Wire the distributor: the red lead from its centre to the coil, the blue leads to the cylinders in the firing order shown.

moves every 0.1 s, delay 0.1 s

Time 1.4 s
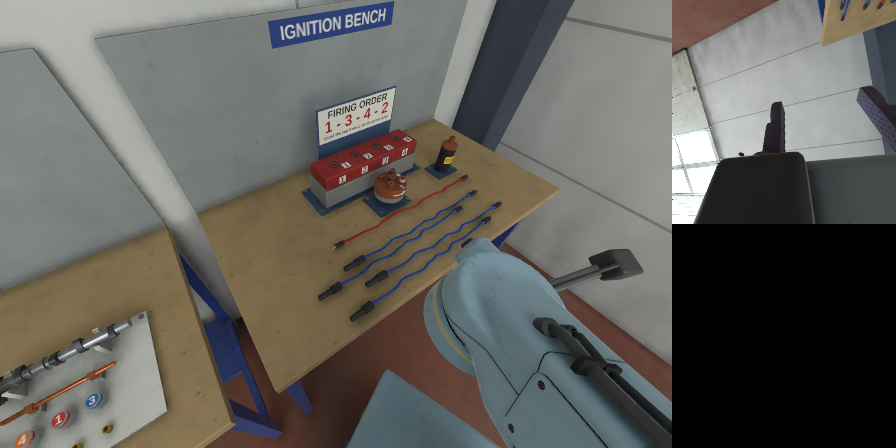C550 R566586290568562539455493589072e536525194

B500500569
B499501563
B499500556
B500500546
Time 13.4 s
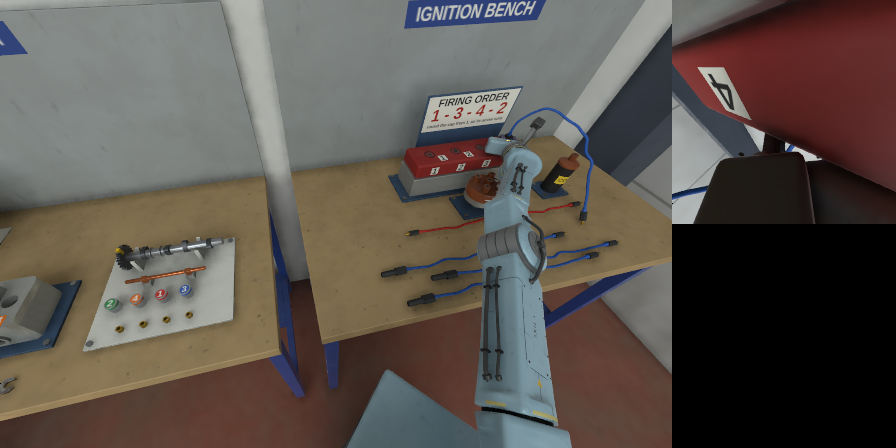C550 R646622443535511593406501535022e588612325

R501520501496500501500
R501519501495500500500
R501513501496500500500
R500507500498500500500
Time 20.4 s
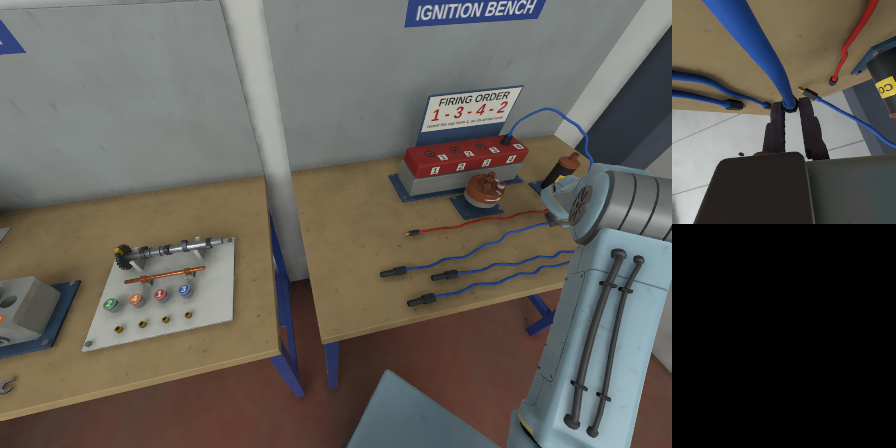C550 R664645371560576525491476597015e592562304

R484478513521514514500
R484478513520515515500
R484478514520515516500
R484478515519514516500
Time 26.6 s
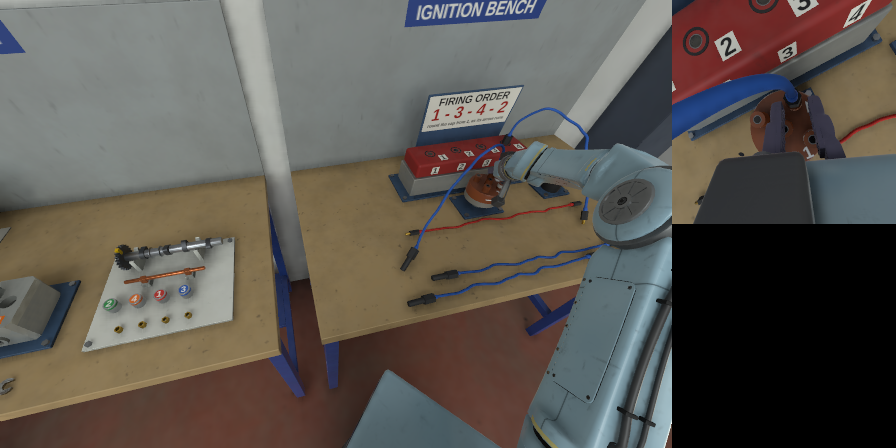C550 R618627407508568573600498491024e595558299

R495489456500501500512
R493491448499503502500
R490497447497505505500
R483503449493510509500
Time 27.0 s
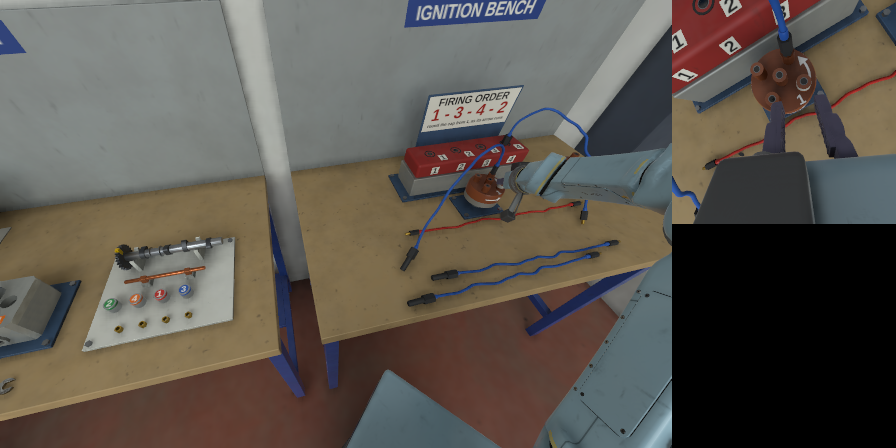C550 R615623388509568573599499488036e596545286

R475506453490514513500
R463508461489514516500
R457510466488513517500
R451511471488510517500
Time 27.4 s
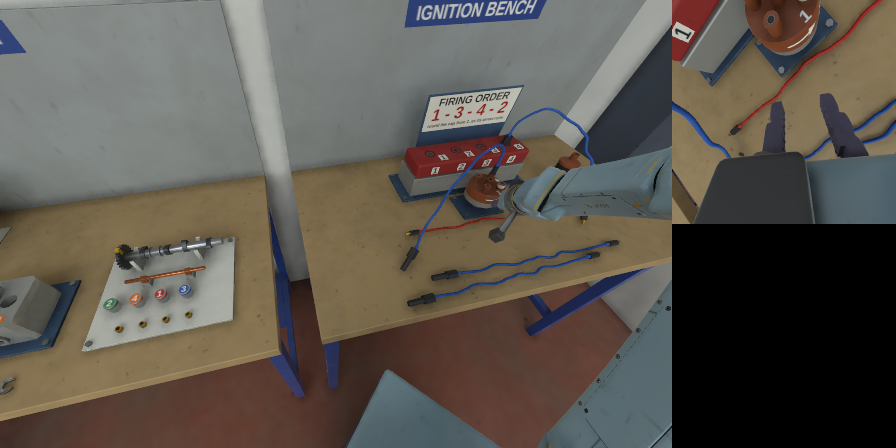C550 R603626369507579561593516468036e585534277

R447511476488507517500
R447512479487503517500
R445512480486499516500
R445513479485496515500e488500506
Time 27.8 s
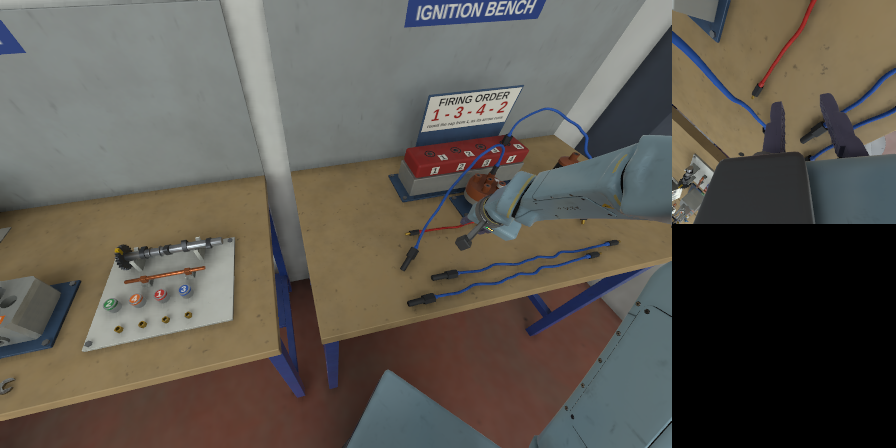C550 R580631358491589545584531456036e575531275

R445514480485493514500
R447518483487491511500
R453520485489492508500
R463519489493494505500
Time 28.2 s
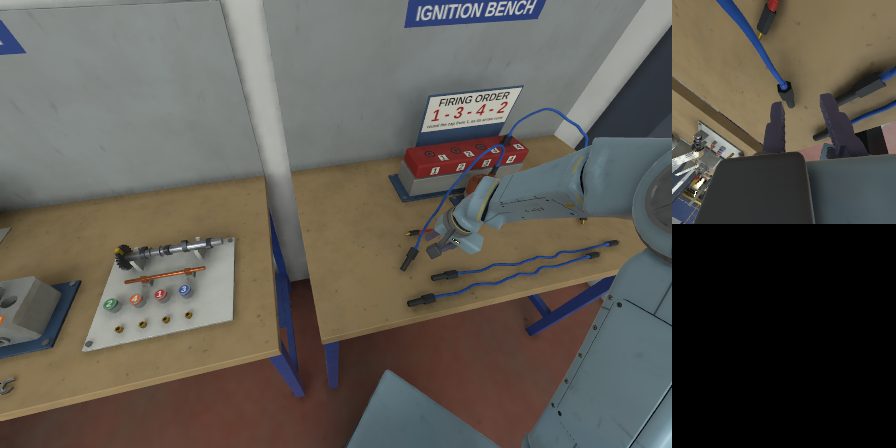C550 R557638350471593525583537458036e571532279

R477514494
R490507498499499501500
hold
R499500500
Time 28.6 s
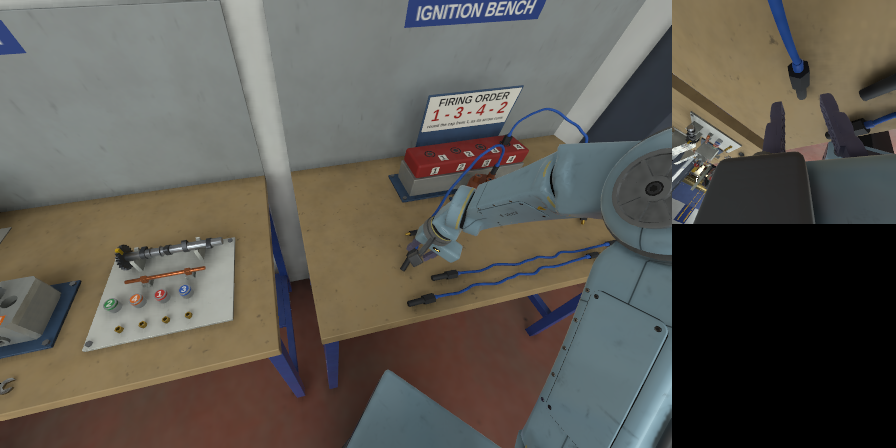C550 R549643347467593519583538459036e569534283

hold
R500501500
R501506502502501499500
R501511505504501497500
R501515507504500497500
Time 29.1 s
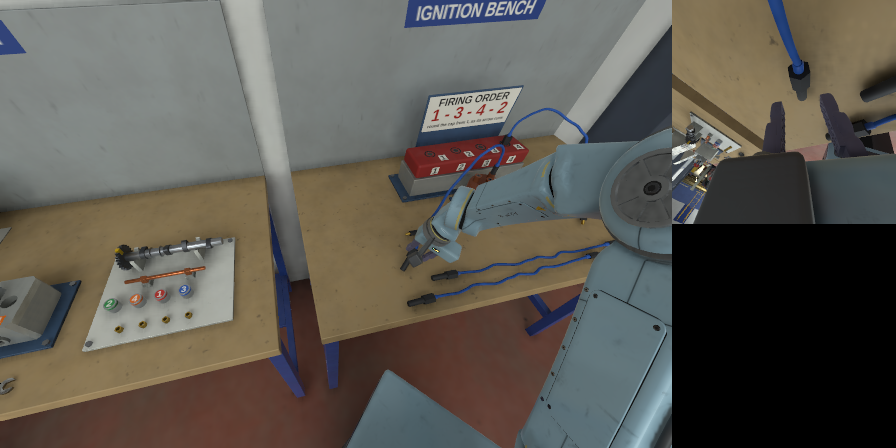C550 R549644348468592521583538459036e569535284

R501517509503500498500
R500513508
R499508506
R500503503
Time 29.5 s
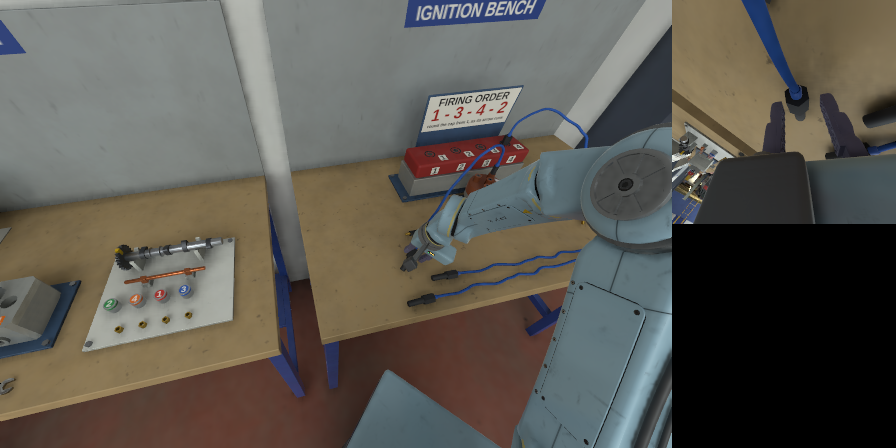C550 R549650351471592524584537460036e570538289

hold
hold
R500500500500500500464
hold
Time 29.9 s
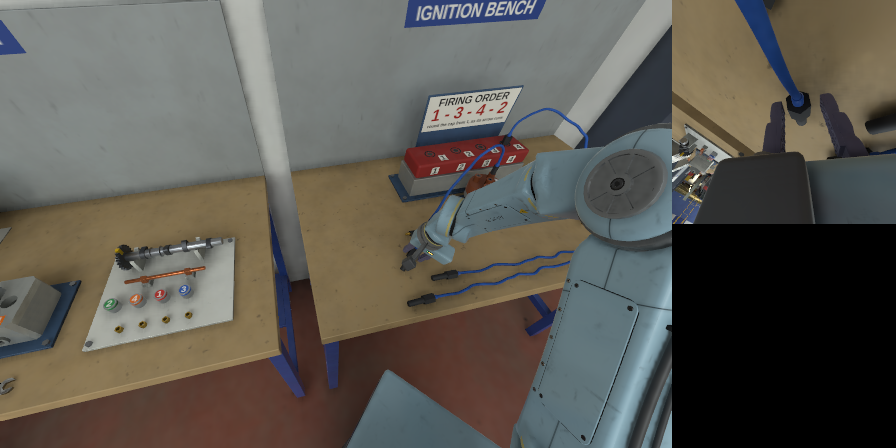C550 R549651352471592525584537460036e571539290

hold
hold
hold
hold
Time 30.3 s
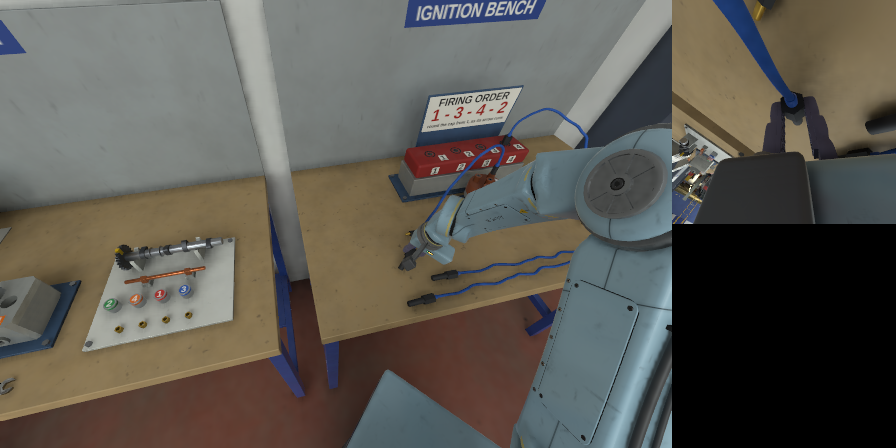C550 R549651352471592525584537460020e571539290

hold
hold
R502492503500500499500
R506483508502500498500
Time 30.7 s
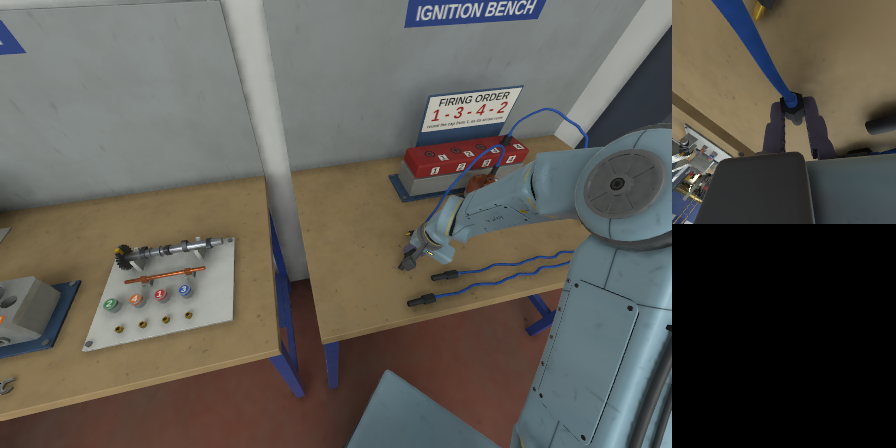C550 R549651352471592525584537460019e571539290

R514475517505501497500
R523471528508501495500
R530472535511501493500
R534475539514501491500
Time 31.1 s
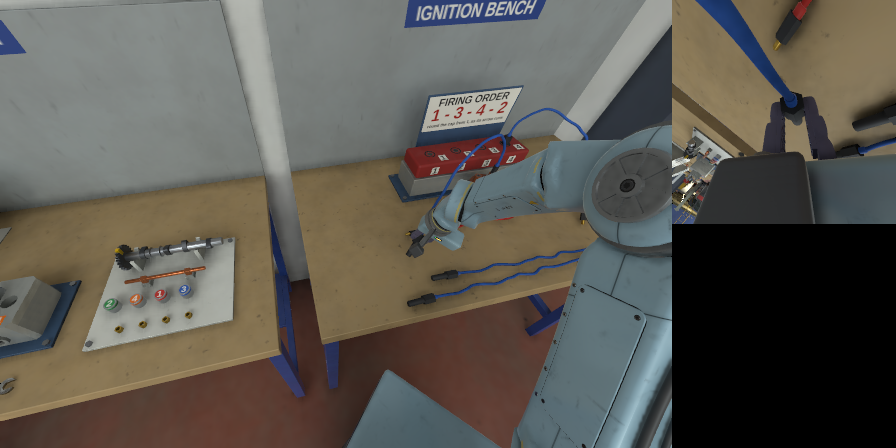C550 R555641359476592531586535462019e568536286

R537477542515501490500
R537479542514502490500
R537479541513502490500
R537479541513502489500
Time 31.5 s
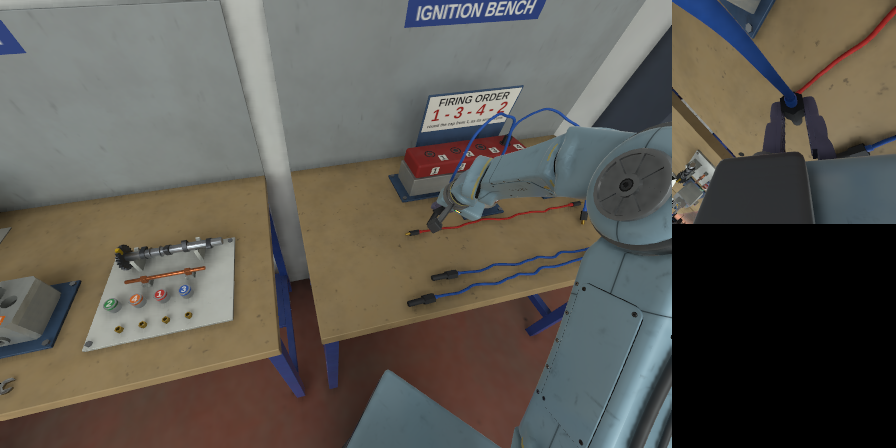C550 R570631377489586550590530468019e570537287

R537479541513502489500
R536479541514502489500
R538478541514502488500
R537479541513502488500
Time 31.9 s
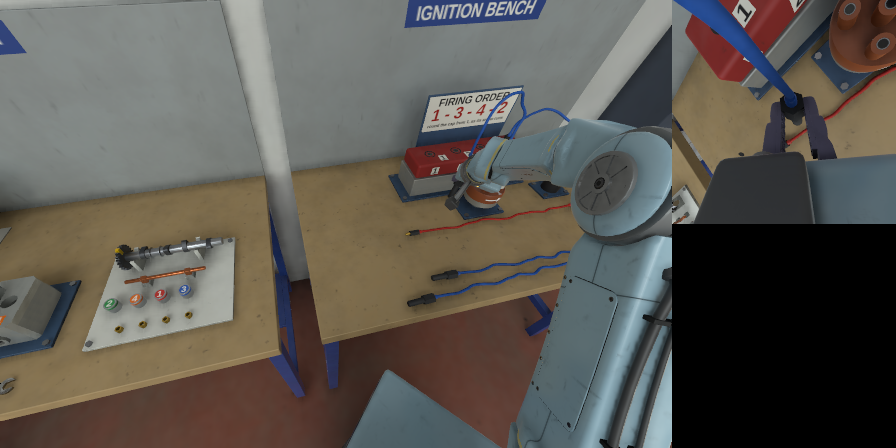C550 R587622395504575566593521470019e572541292

R536479542513503489500
R536481543513503489500
R534484545512503488500
R531488545511503488500
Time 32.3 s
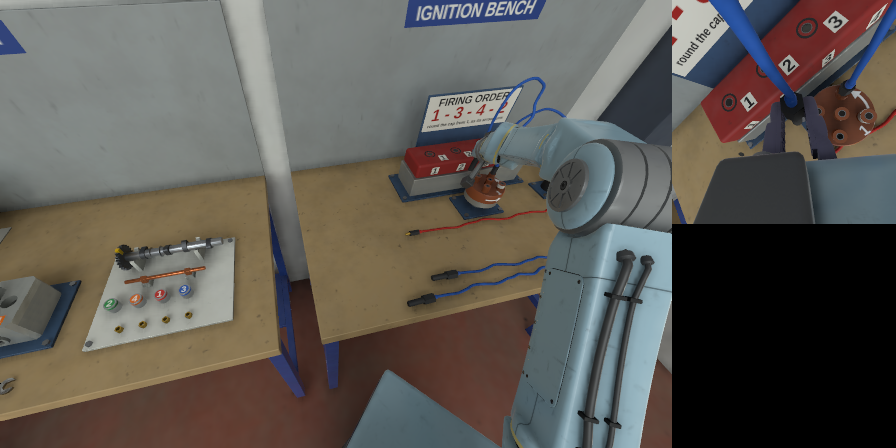C550 R603612413518560578595510470019e574550301

R527494545510503491500
R523500543508503493500
R517503536505502495500
R509504527
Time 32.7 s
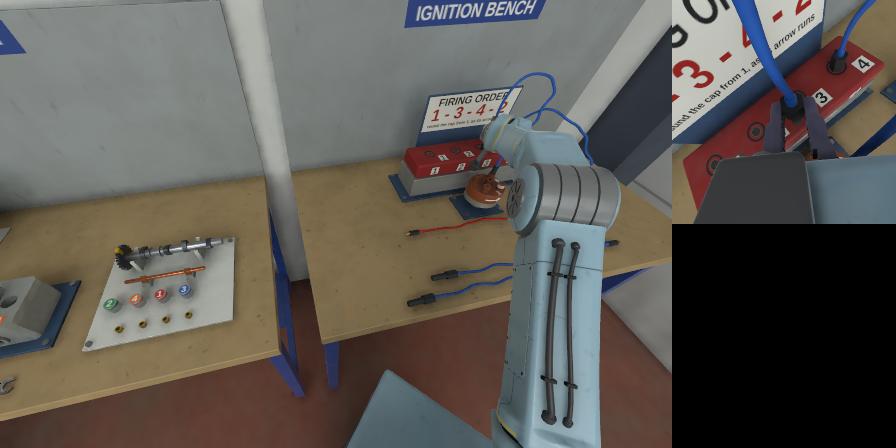C550 R616609432529545584594500467019e574567314

R505502515
hold
R500501501
hold
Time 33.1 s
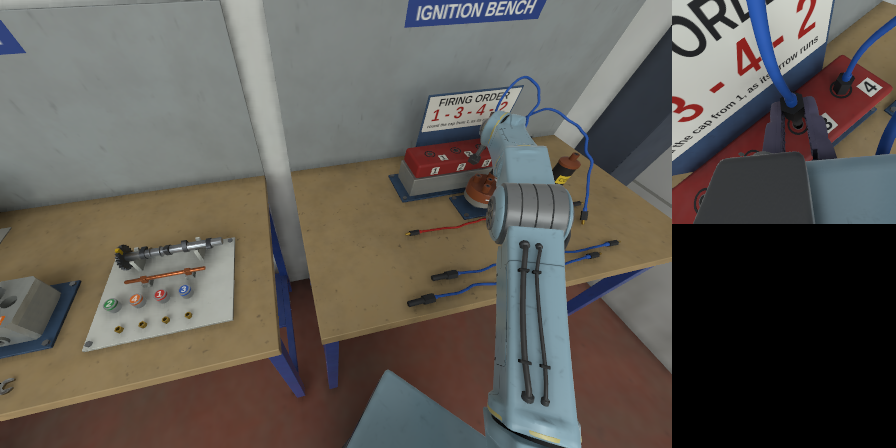C550 R618610440531543585594499466019e575579320

hold
R500501500
hold
R501501500
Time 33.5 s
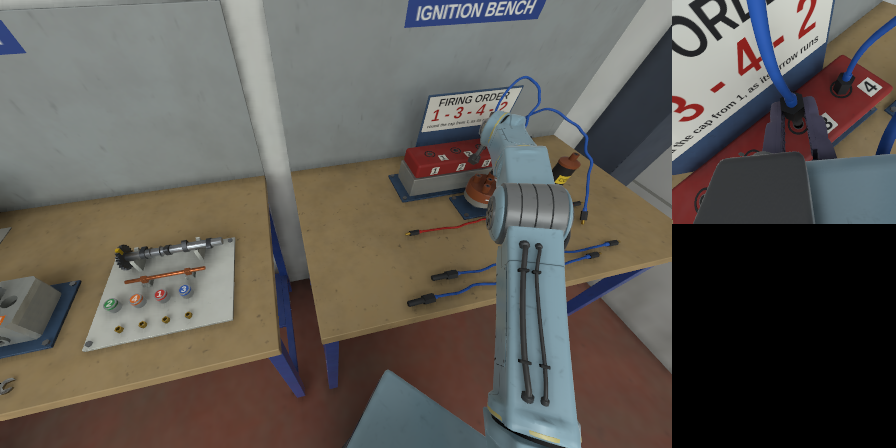C550 R618610440531543585594499466019e575579320

hold
R500501500
hold
hold
hold
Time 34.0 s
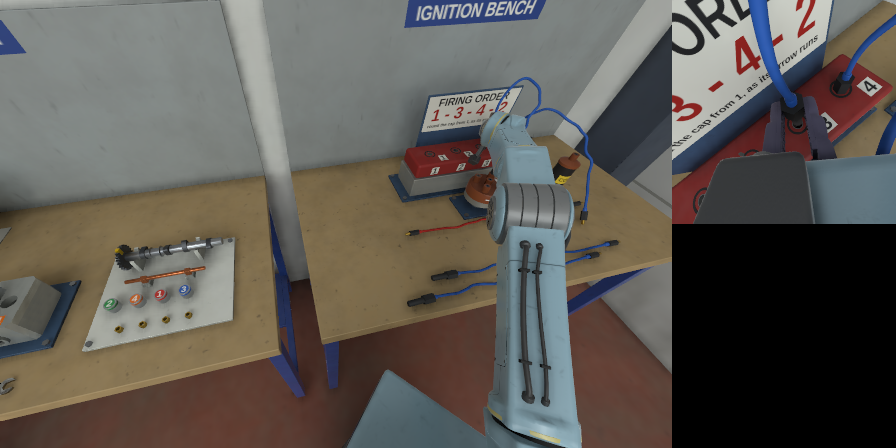C550 R618610440531543585594499466019e576579320

R500501500
R500504500
R500508500
R500511500
R500513500
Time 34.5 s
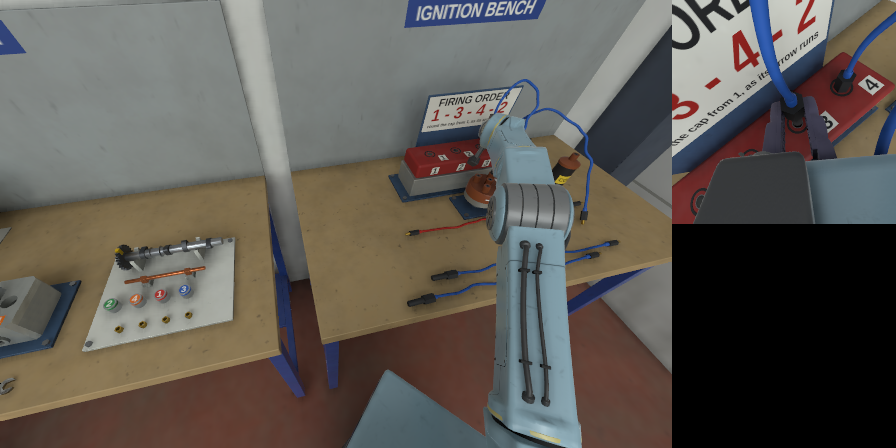C550 R618612439531543585594499466019e576579320

R500514500
R501514500
R501514500500500500500
R501514500500500500500
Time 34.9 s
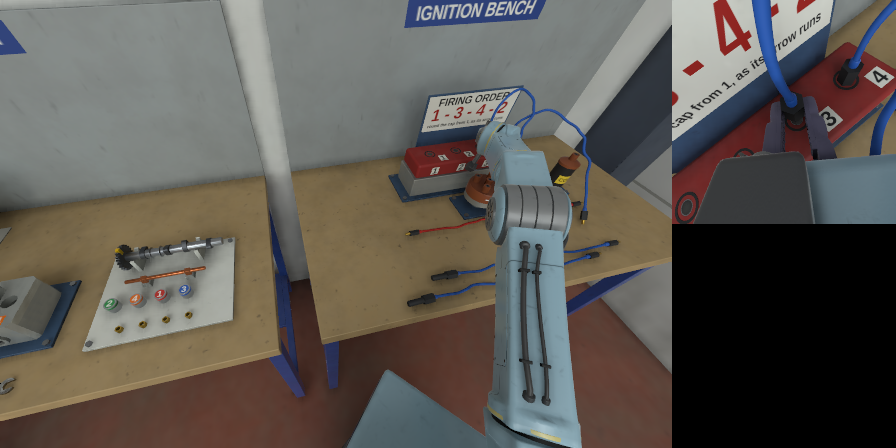C550 R618617439530543585594499467019e576580320

R502518500499501501500
R502519500500501503500
R502521500500501504500
R502526500498501504500
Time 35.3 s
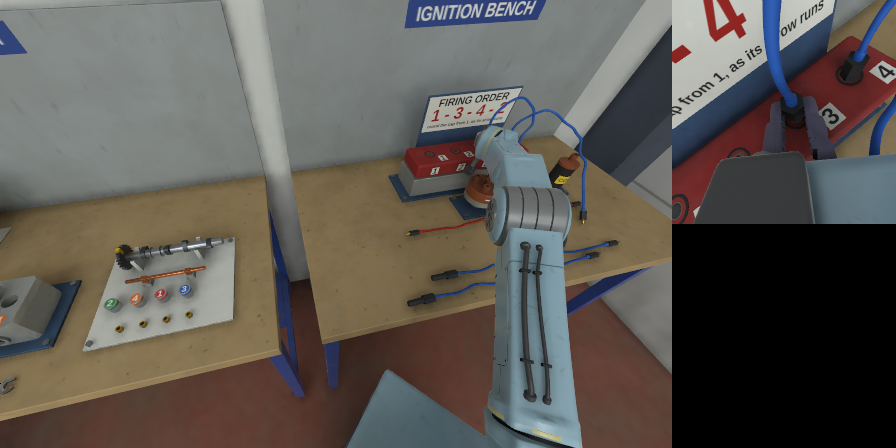C550 R618620440530542586595499468019e577581321

R502531501497502503500
R502532501496502503500
R502525500499503501500
R502523500
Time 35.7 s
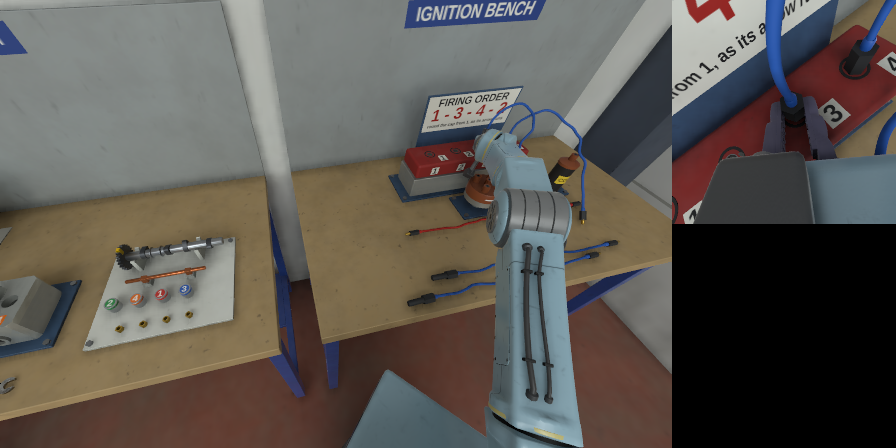C550 R618623440528545585595499469019e579584322

R502515499501503502500
R502508499
R502503499502503501500
R501500499
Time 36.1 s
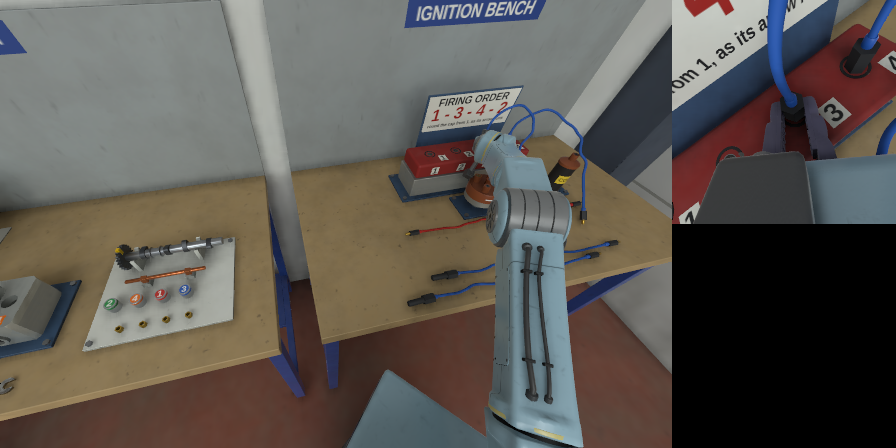C550 R618623440529545585595498469019e578583321

R501499499
hold
hold
R501499499502502500512
hold
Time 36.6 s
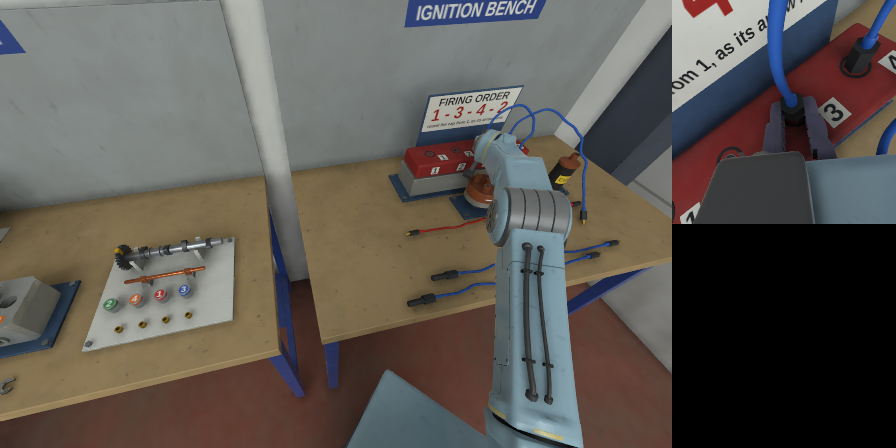C550 R618623439529545585595499469019e578583321

hold
hold
hold
R500503500
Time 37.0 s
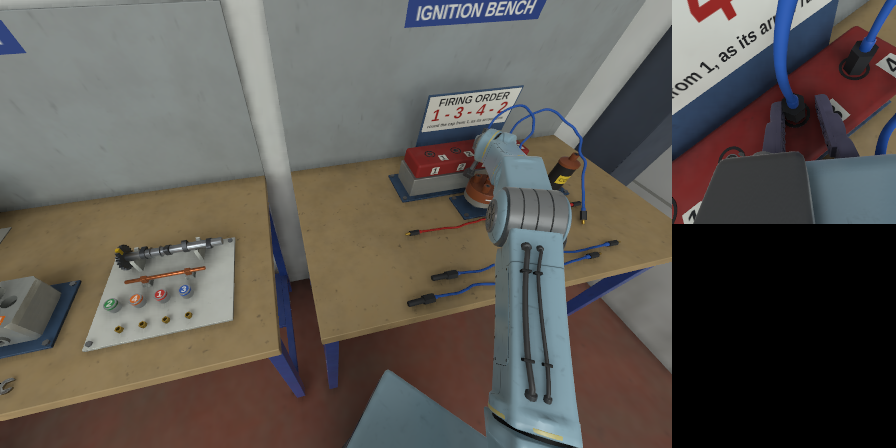C550 R618623439529545585595498469031e577582321

R499504500
hold
hold
hold
R498495496
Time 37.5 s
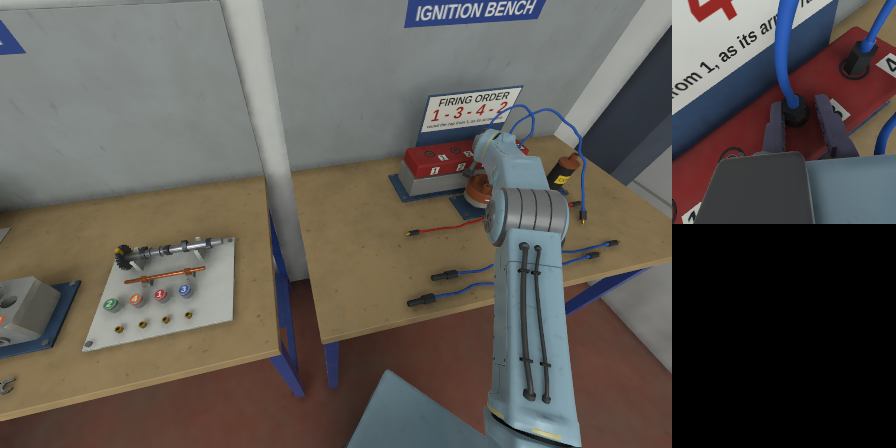C550 R618623440529544585595497468031e577583321

R496487490
R492477479
R489474469502502501497
R486478460
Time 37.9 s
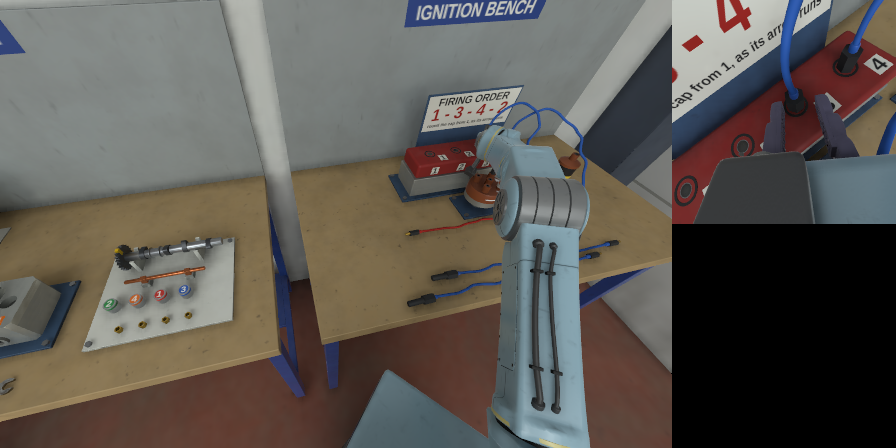C550 R615616433530544585595499468031e575574317

R485488456
R485495452499501500500
R485499449497501499500
R489503448494502498500
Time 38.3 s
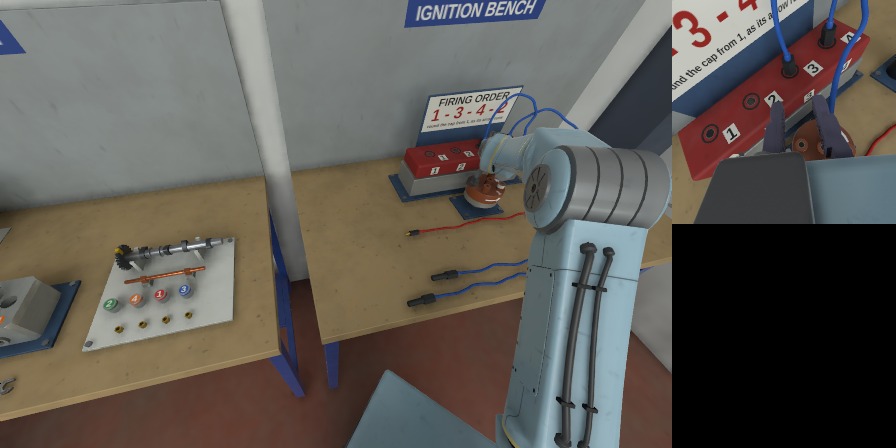C550 R609611413531544584594499466028e570552304

R497508448491504498500
R510514454490504497500
R524520462489504497500
R538525473488505497500
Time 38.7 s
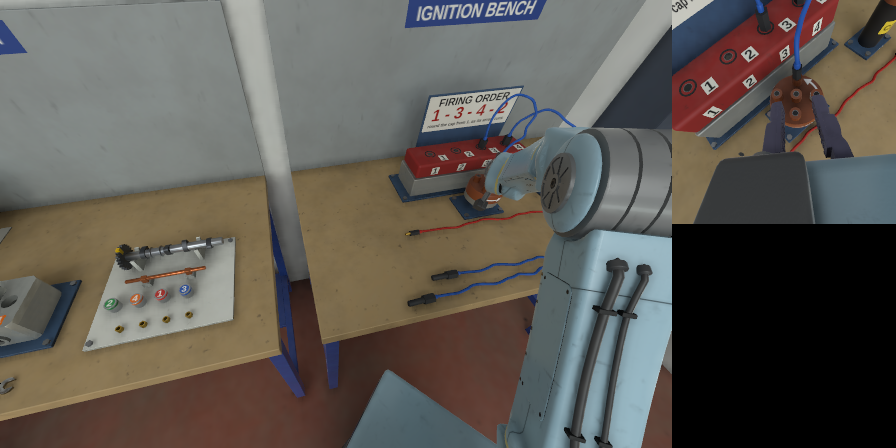C550 R610616392537552577592491462028e564541293

R544526483488505497500
R548528490488504497500
R550527492489504497500
R549526494489504497500
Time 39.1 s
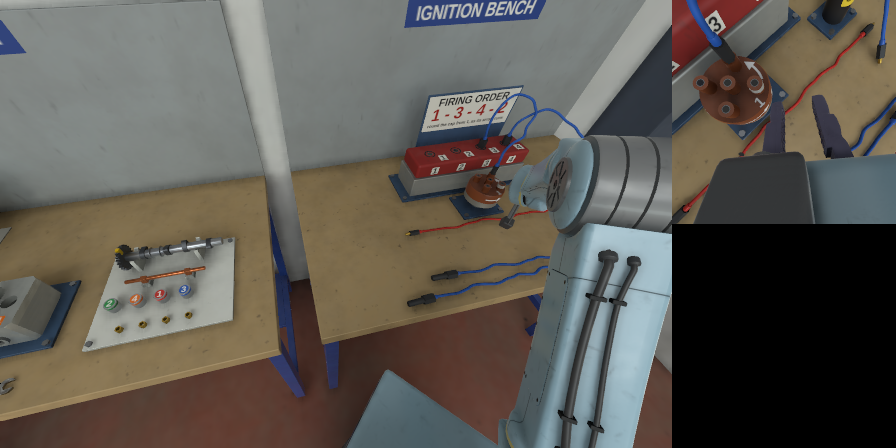C550 R627626385543562565589481459028e569545297

R550527495488504498500
R549527495488504498500
R549526494489504498500
R549525495489503498500
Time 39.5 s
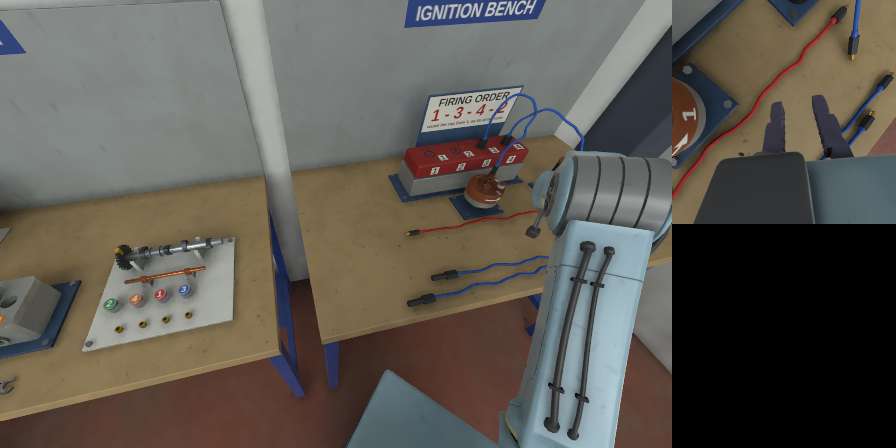C550 R651639382550572549585469458028e579556305

R550524495489503498500
R550522495491503498500
R548519496494502499500e529536508
R539513497497501499500e525529504
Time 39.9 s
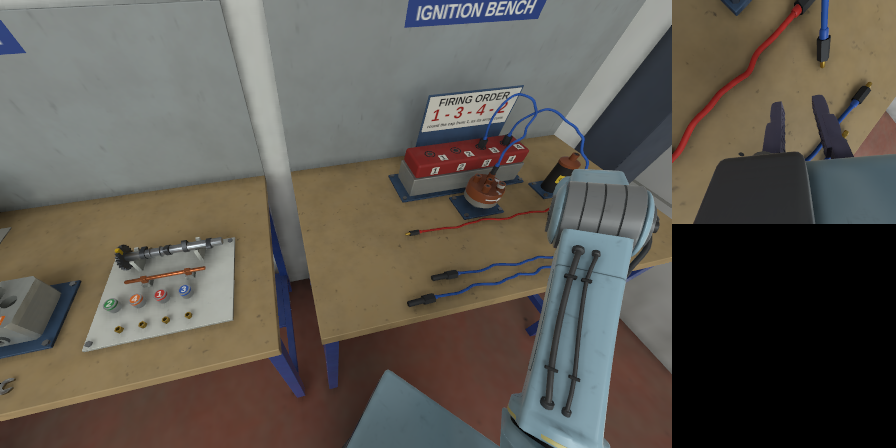C550 R672649380553577536583461460028e591571311

R527509499
R514503500
hold
hold
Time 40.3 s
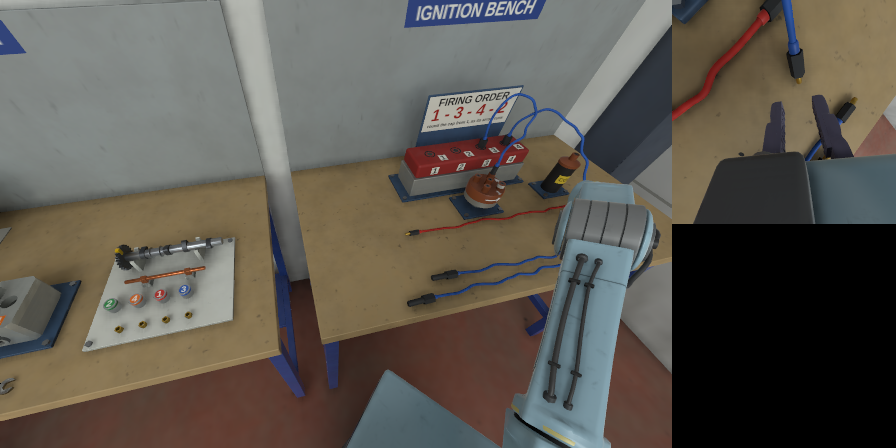C550 R683652380554577534582460460028e600580311

hold
R500500500
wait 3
R500499501
R501499503500499500500
R502499504500498499500
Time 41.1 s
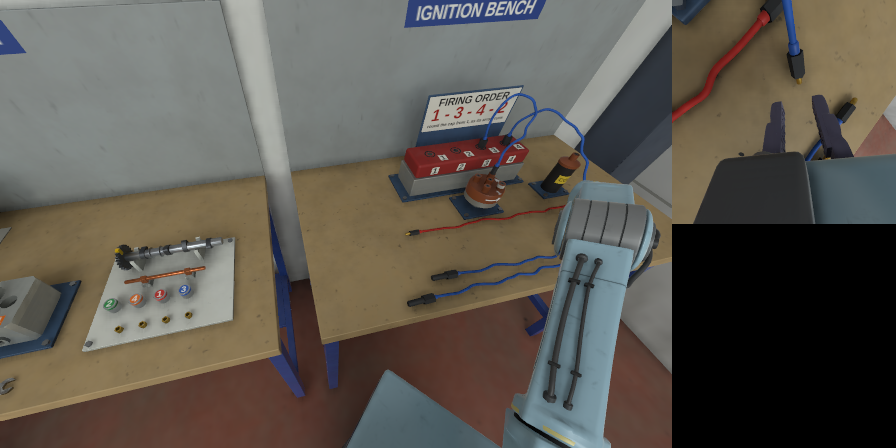C550 R683652380554577534582460460028e600580311

R503499504500498498500
R502499505501497499500
R502499505501497499500
R502499503
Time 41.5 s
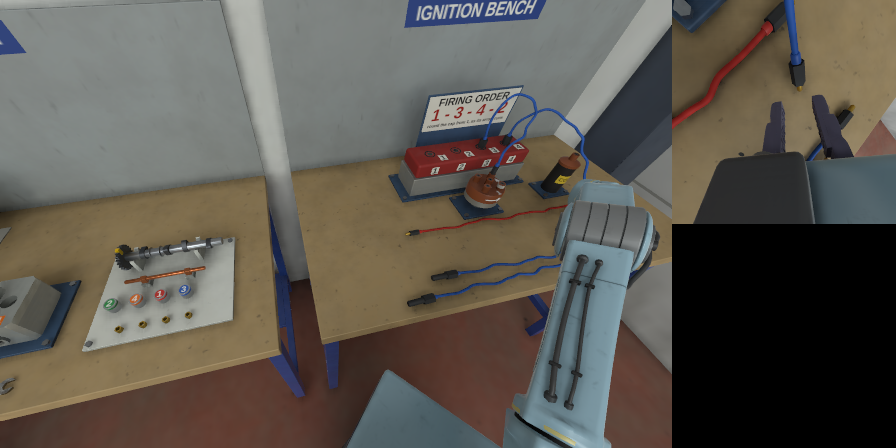C550 R684652382554576537583459463028e601581311

R501500503500499499500
hold
hold
hold
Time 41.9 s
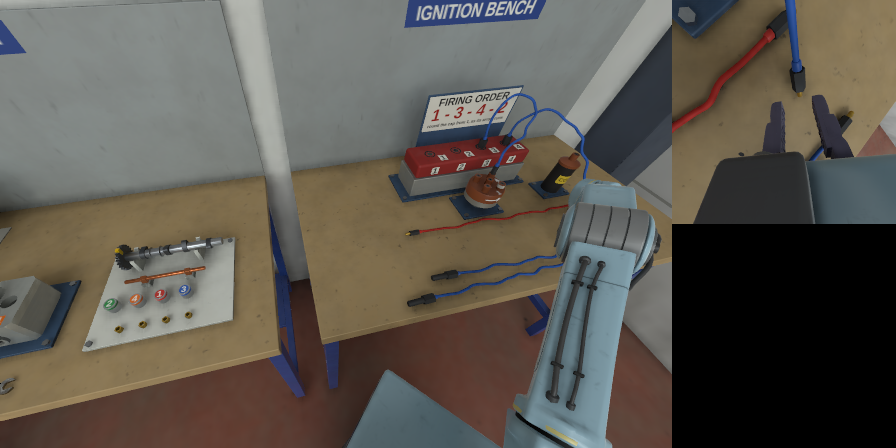C550 R684651383554575538583458464028e602582311

R505502503499502500500
R510505506498503500500
R513509509498503500500
R513509510499503500500
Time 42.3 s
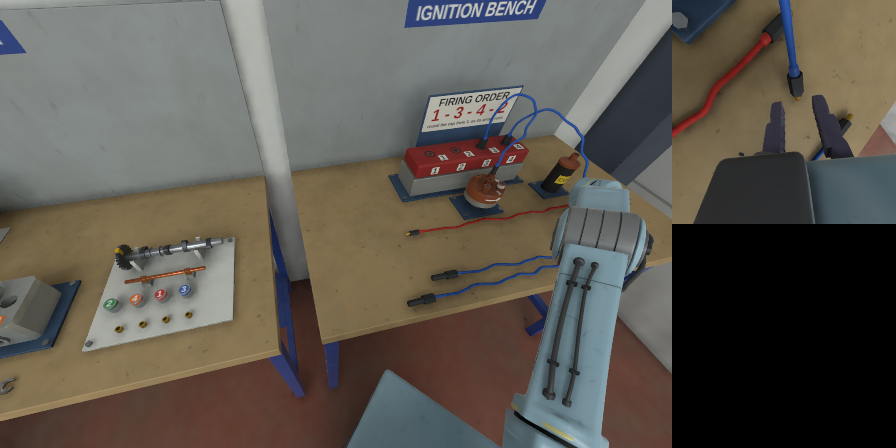C550 R686653384555576535582458462028e603587312

R510509509
R506506505
R503502501
R501501501
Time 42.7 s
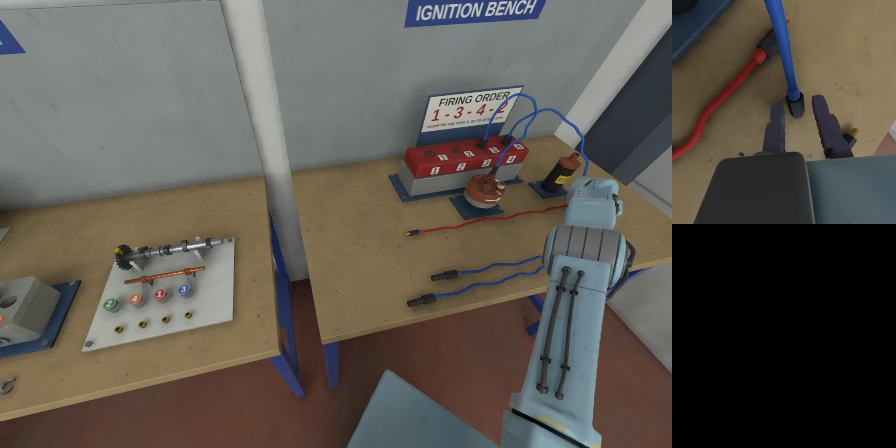C550 R691656387556576533581457461028e607598313

hold
R500500500500500500472
hold
hold
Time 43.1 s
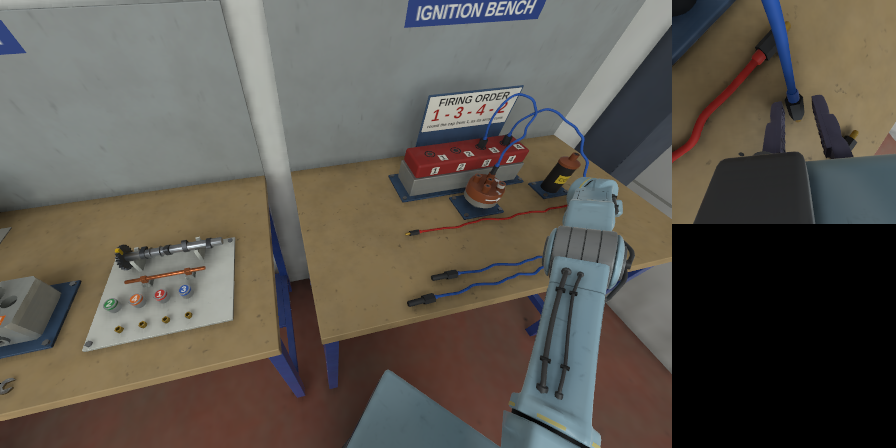C550 R691656388556576533581457461026e607599313

hold
hold
hold
hold
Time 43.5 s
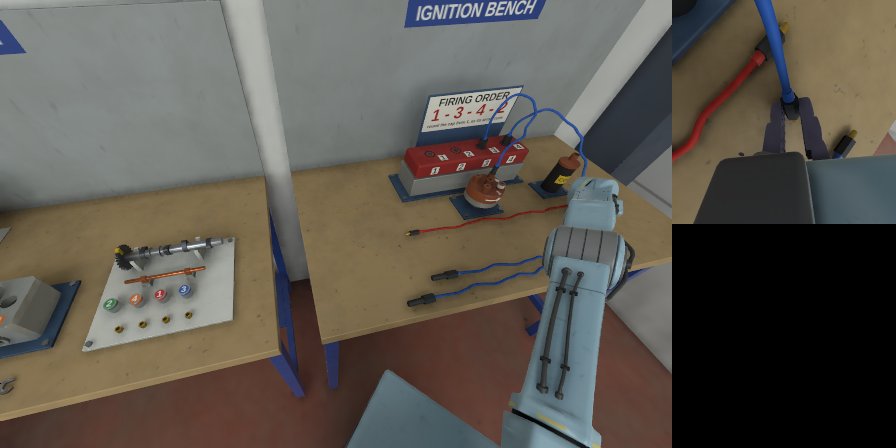C550 R691656388556576533581457461015e607599313

hold
R497494501501499500500
R492486502502499500500
R482476504505497499500
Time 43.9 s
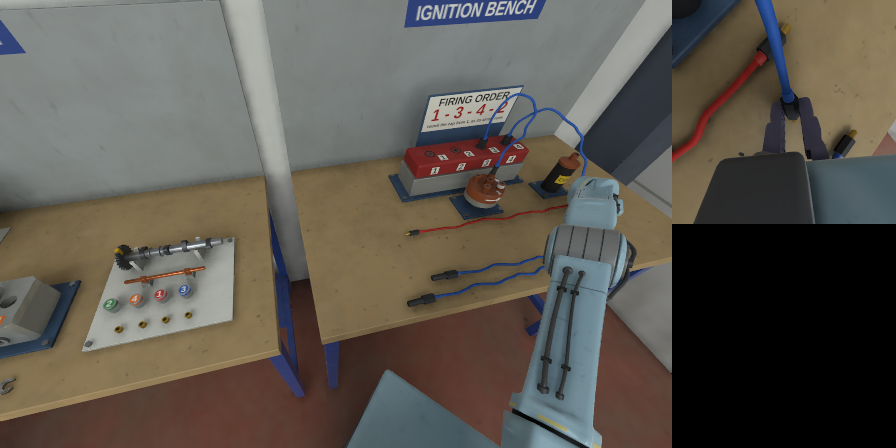C550 R690654388556575534582457461015e607597313

R471474505508495499500
R461476505511494498500
R454480505514494498500
R451482505515496499500
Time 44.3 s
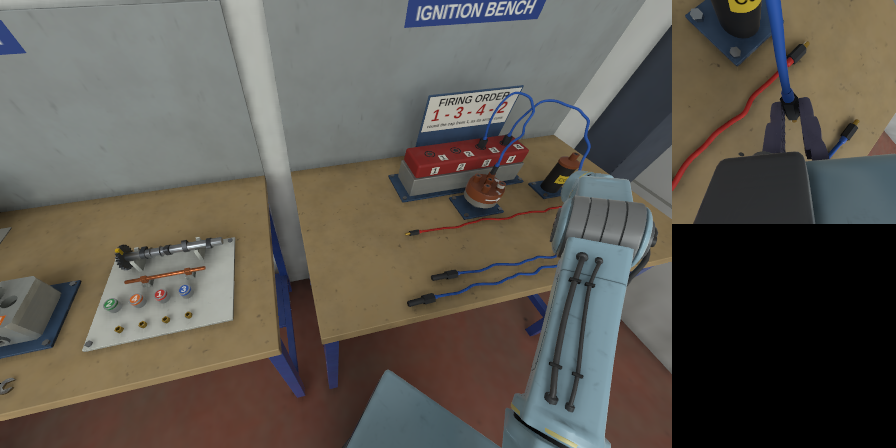C550 R677644390555568548583461461015e599579312

R449482504516497500500
R449484505516500501500
R450484505517502502500
R451484505517505501500
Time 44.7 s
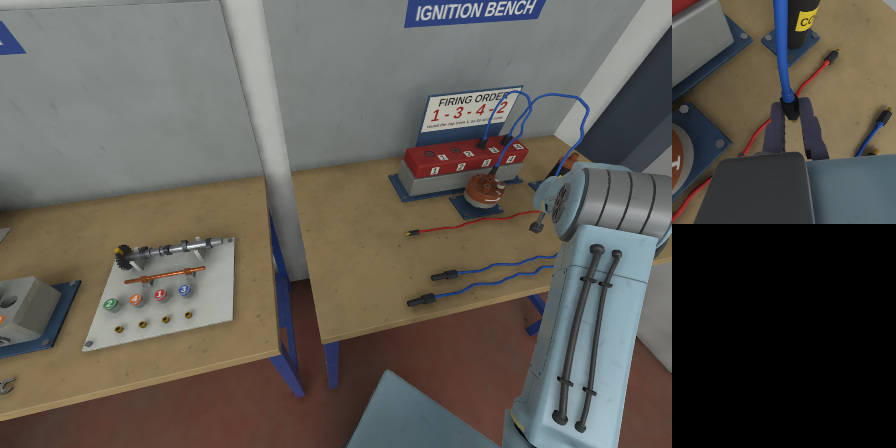C550 R654636392554555564584471454015e587563307

R453485503516507501500
R454486503515509501500
R457486503515510501500e455495504
R459486503514511501500e455499504
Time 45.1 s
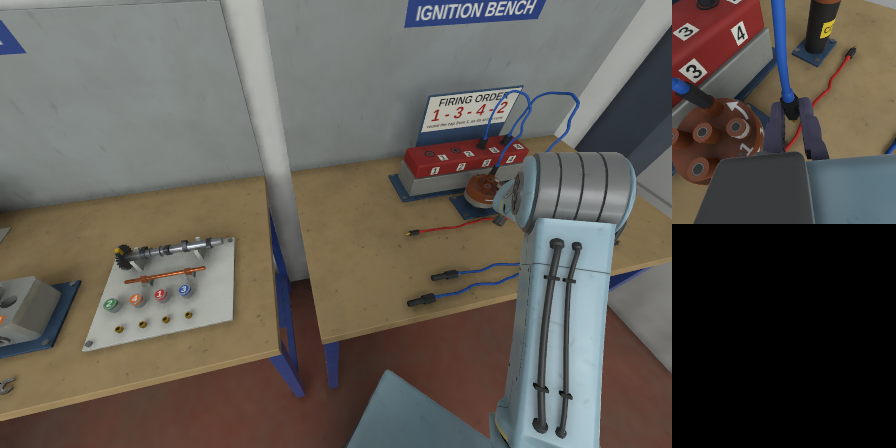C550 R634630394560539569579486440015e570556307

R461487502513512500500e452502504
R458487503510510500500
R456487504506507500500
R457487508504504500500
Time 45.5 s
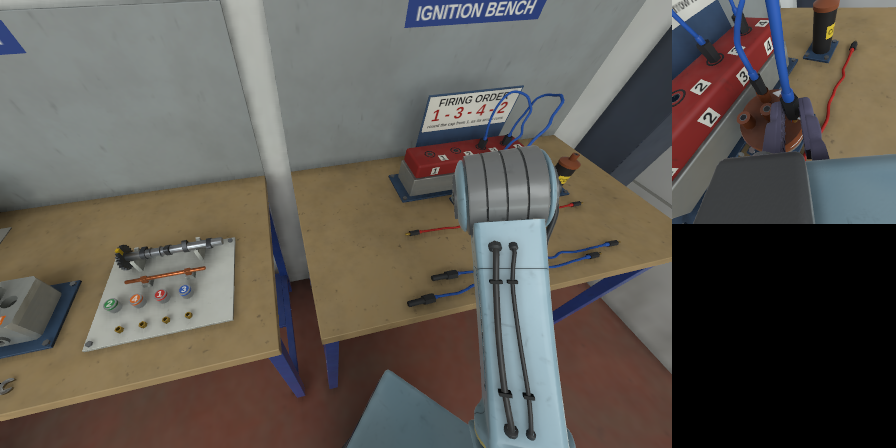C550 R616624395571528565568497427015e550556308

R461488514
R481493523500501500500
R501499529
R513503526
